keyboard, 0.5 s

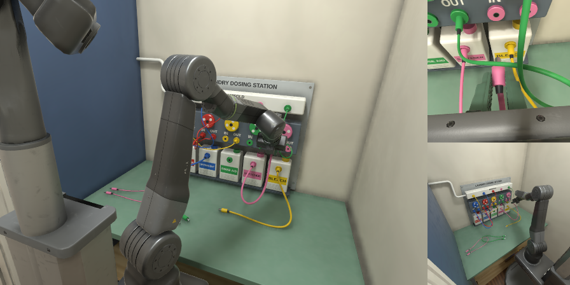R 261 377 935, 25 71 66, 94 0 -35, 16. Base. Camera 663, 1 35 94, 100 -4 0

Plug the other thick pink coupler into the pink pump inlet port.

> d22 f15 w57 x16
